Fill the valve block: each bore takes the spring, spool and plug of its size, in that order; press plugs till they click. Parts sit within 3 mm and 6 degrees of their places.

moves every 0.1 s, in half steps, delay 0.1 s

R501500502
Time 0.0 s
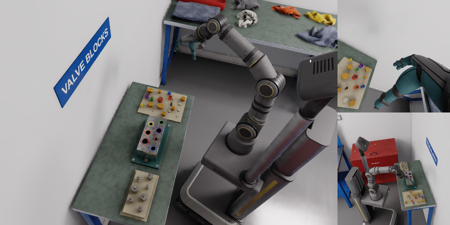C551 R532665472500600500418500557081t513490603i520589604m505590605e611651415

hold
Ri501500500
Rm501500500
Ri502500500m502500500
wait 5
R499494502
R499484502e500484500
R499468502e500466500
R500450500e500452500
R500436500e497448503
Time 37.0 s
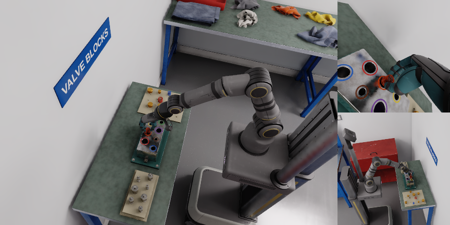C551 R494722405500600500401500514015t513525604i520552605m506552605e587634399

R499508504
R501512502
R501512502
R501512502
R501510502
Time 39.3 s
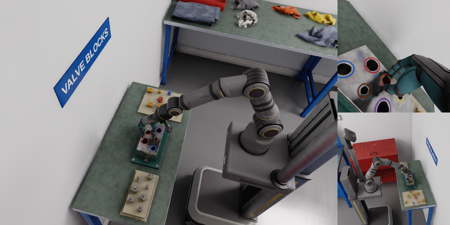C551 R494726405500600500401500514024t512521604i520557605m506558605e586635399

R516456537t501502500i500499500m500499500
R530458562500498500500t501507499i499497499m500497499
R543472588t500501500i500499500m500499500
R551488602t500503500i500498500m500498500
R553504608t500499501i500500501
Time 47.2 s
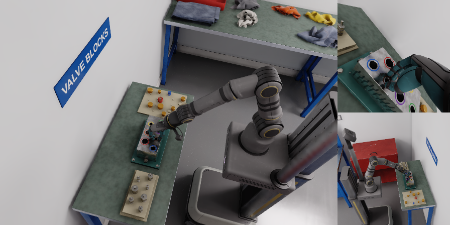C551 R505726396500600500401500513013t512527604i520553606m505552605e593631397

hold
R499480504
R499460513t500497500i500502499m500503500
R502454543t500492500i500508499m500508500
R505464578500498500500t500492500i500508500
R506484610
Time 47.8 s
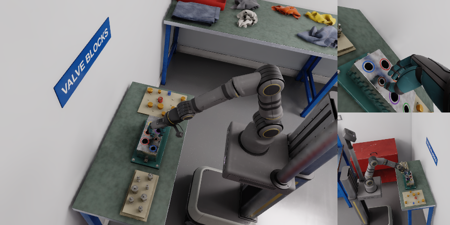C551 R505721398500600500401500513019t513524604i520555605m506555605e596630399

R506498629
R507508637
R508510641
R508512641
R508512641500498500500
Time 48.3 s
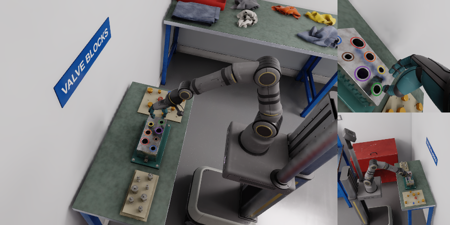C551 R506720424500600500401500512030t513518604i520561606m506560605e597631412

R508512641
R510516640
R509522639
R509534632
R507552608
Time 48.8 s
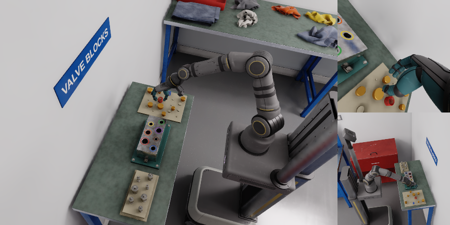C551 R508723455500600499401500511030t513518604i520561606m506560605e597637429

R505570579
R502574545
R501564520
R500540506
R500518500
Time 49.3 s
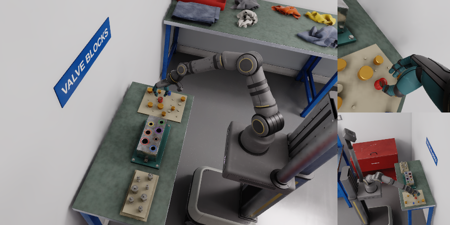C551 R509736471500600499401500511030t513518604i520561606m506560605e594648441

hold
hold
hold
hold
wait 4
R499514498
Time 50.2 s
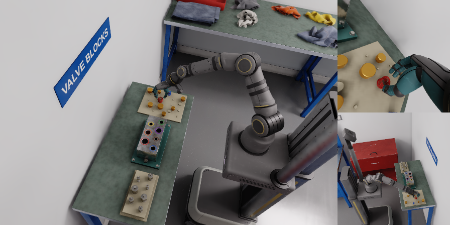C551 R509739471500600500401500511030t513518604i520561606m506560605e594649442

R498528499t500503500i500496500m500498500
R498528501t500505500i500494500m500496500
R498516501t500505500i500494500m500496500
R500506500t500505500i500494500m500496500
R500504500t500499500i500498500m500495500
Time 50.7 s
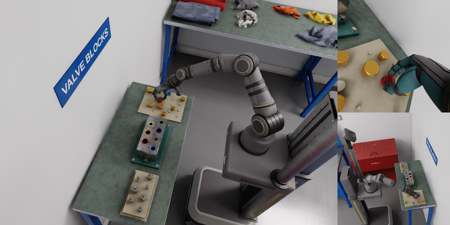C551 R508743471500600500401500511023t513522605i520556606m506557605e593651443

Rt500502499i500498499m500499500
Rt501507498i499496498m500498499
R500502500t501511498i499496499
Rt501508498i499497499
R500498500t501508498i499496499m500498499
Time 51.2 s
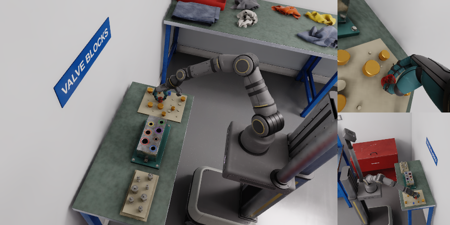C551 R508743471500600500401500511020t513523604i520554605m506556605e593652444

R500492500m500497499
R499472498
R498452492t500508498
R493436467i500495499
R487430437m499496499
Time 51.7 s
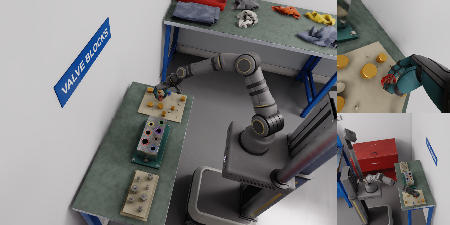C551 R508738470500600500401500511020t513523604i520555605m506556605e593649442

R481434410t501509498
R477440392i499495499
R474444385t501510498
R474446385m500495498
R476450382i499494498
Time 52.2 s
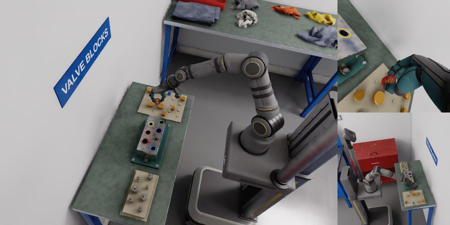C551 R504725449500600500401500511020t512523604i520554606m505556605e593639428

R475454380
R475460378
R473466379
R474472376
R474478374
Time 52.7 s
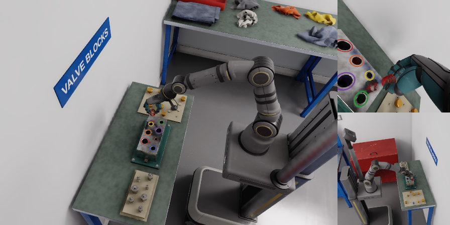C551 R498716423500600500401500511019t512523604i521554605m505556605e593633412

R474482374
R472488377
R477510394
R481534416
R488550449
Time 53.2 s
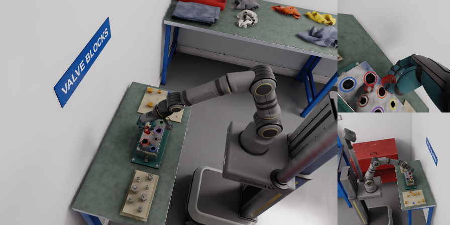C551 R493714397500600500401500511019t512523604i521554605m505556605e590633400

R496552476
R500536494
hold
R501504502
hold
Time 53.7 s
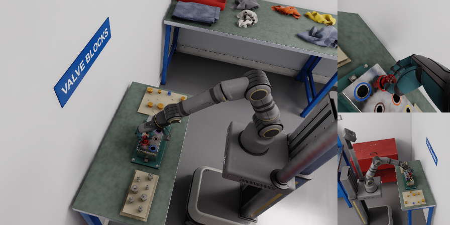C551 R492722392500600500401500511019t512523604i521554605m505556605e586635396

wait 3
R499498504
hold
hold
R501500502
hold
hold
R500500500
R499504498
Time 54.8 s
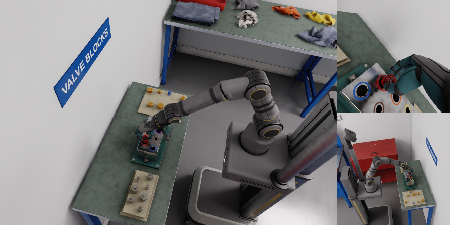C551 R492722392500600500401500511019t512523604i521554605m505556605e585635397

R499508498
R500510500
R501512502
R501512502
R501512502
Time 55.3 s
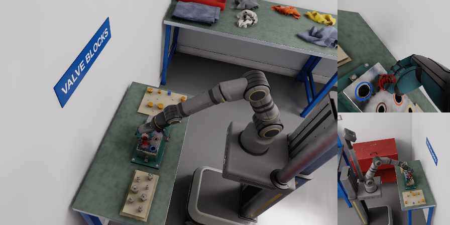C551 R492724392500600500401500511019t512523604i521554605m505556605e585636396

R501508502
R501506502
hold
Rt501505499i499497500m500498500
Rt500501500i500499500m500499500
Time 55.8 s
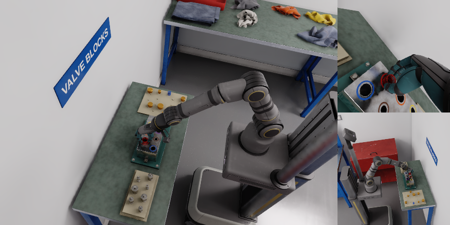C551 R492726392500600500401500511019t512523604i521554605m505556605e584636396

Rt500499500i500501500m500501500
Rt500498500i500501500m500502500
Rt500498500i500502500m500503500
Rt500497500i500503500m500503500
Rt500498500i500504500
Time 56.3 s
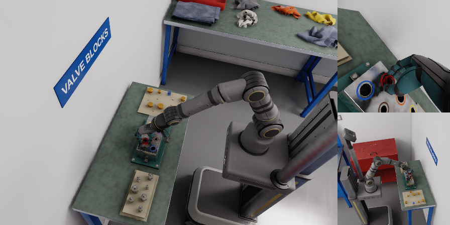C551 R492726392500600500401500511024t512520605i521556606m505559605e584636396

Ri500504500
hold
hold
Ri499500500m501500500
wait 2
R501480502
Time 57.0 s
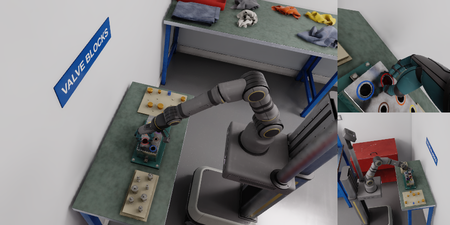C551 R492726392500600500401500511029t512519605i520560606m506560605e584636396

R503462510t501503500i500497500m500497500
R513454540t501504500m500499500
R522462573t501508498i500495499m500497499
R533478603t500501500i500498500m500499500
R537494620i500501500
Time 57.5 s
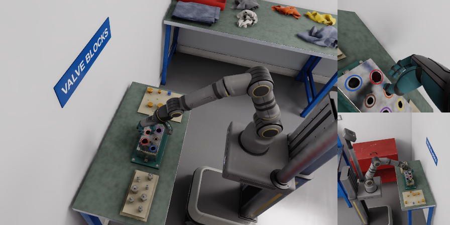C551 R494719400500600500401500511021t513524604i520556605m506558605e588634399

R541504628500502500500i500502500
R542508630i500501500
R542508630
R542508630
R541508632
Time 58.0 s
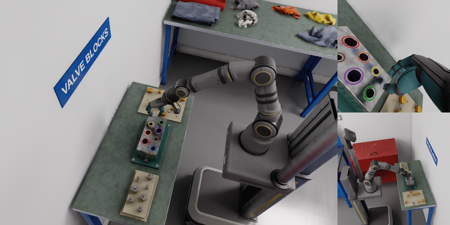C551 R503720427500600500401500512023t513522604i520557605m506558605e594632412

R541508632500502500500
R541508632
R542508630
R542512630e527526569
R541516628500502500500e525532570
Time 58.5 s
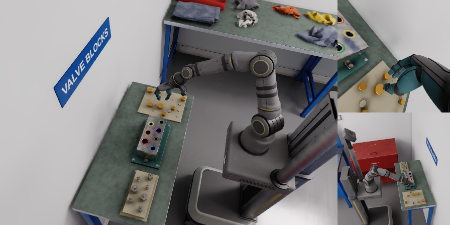C551 R512722455500600500401500513023t513522604i520557605m506558605e600635426

R541522626
R537532620
R532550601
R523566577502502499500
R514570544
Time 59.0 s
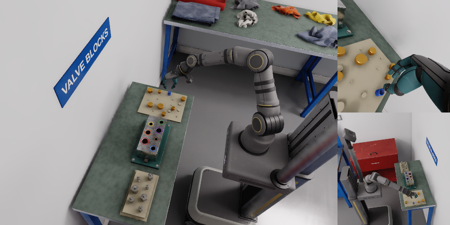C551 R520729480500600499401500513023t513522604i520557605m506558605e604643441

R505562519
R502540506
hold
hold
R499500498
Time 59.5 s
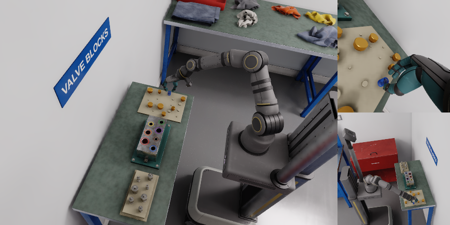C551 R521739485500600500401500514023t513522604i520557605m506558605e603650448

hold
hold
hold
R499500498
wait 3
R499514498
R498526499t500503500i500497500m500497500
R498528501t500505500i500495500m500495500
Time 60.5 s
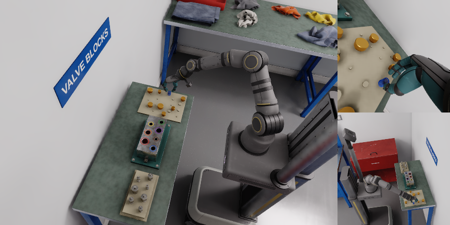C551 R521739484500600500401500514023t513522604i520557605m506558605e603650448

Ri500495500
R500508500t500505500i500495500m500495500
Rt500499500i500495500m500495500
R500504500t500501500i500498500m500499500
Rt501506498i500498499m500499499
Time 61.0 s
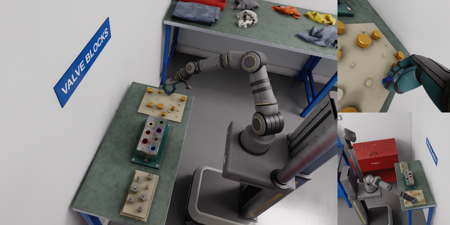C551 R521743484500600500401500514014t513525605i520551606m506552606e602652449

Rt501511497i499498499m499498499
Rt501513496i499496498m499496498
R500498500
R499492498t500507498
R499472496
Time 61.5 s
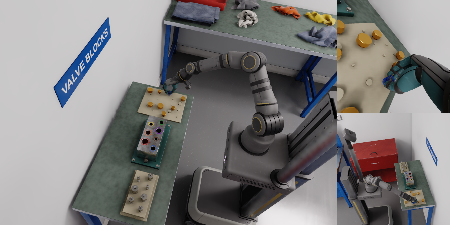C551 R521743484500600500401500514012t513527604i520551605m505552605e602652449

R497452488
R490440457500496500500i500496499
R483438424500494500500
R478448392500492500500
R477456378500492500500
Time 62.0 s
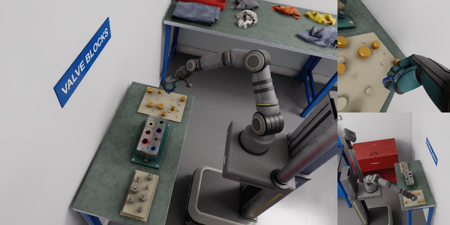C551 R520734478500600500401500512012t513527604i520551605m505552605e603646444

R474462368498492501500t501509498i499496499
R474464368498492499500t501510497m500495498
R474466368499492498500t501511497i499495498
R474466368500490500500
R474466368500490500500
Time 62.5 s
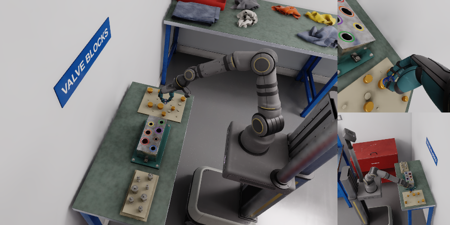C551 R514725450500600500400500507012t513527604i520550605m505552605e602635429

R474464368498492501500
R474464368500492500500
R474464368500492500500
R474468368500490500500
R474472368498490501500
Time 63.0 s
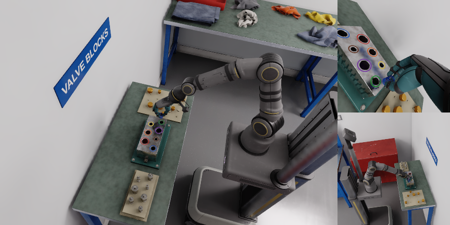C551 R509718421500600500400500500011t513527604i521550605m505552605e601630413

R474478366498490501500
R474488366498492501500
R475506378500492500500
R480528396500494500500
R486544433
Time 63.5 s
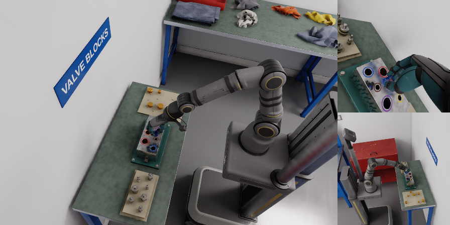C551 R503714392500600500400500493011t513527604i521550605m505552605e597629404

R493548467498498501500
R497534490
R500518500
hold
hold
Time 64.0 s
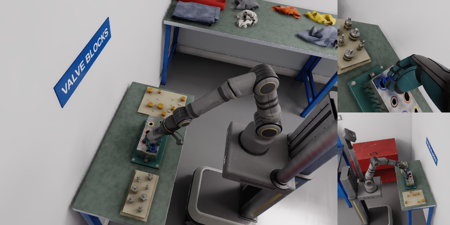C551 R501722383500600500400500491011t513527604i521550605m505552605e592632400

hold
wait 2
R501498504
hold
hold
R499500502
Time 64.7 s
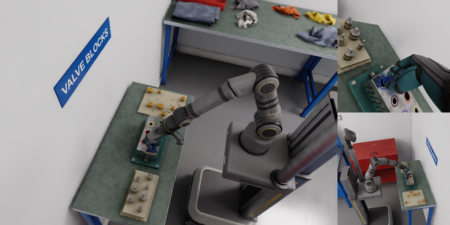C551 R502722384500600500400500491011t513527604i521550605m505552605e592632400

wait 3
R501500502
R502502501
R502506501
R501510502
R501512502
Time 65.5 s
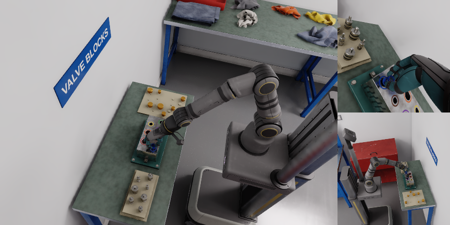C551 R502723384500600499400500491011t513527604i521550605m505552605e592632400

R501514502
R501512502
hold
R499504502
hold
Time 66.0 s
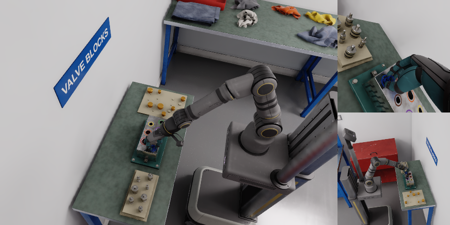C551 R502725384500600500400500491011t513527604i521550605m505552605e590633400

R501502502t500505499i499497500m500497499
Rt500501500i500499500m500499500
Rt500499500i500501500m500501500
Rt500499500i500502500m500502500
Rt500498500i500503500m500503500
